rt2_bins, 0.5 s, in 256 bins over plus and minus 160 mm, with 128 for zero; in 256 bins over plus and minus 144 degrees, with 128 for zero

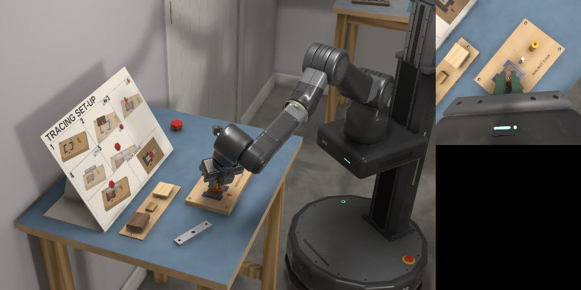R 726 146 50, -4 -47 -88, -100 9 0, 11. Base. Camera 1332 1294 1030, -39 -74 -55, -88 47 0

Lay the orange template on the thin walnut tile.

0 128 126 127 128 128 128 239 128 128 128
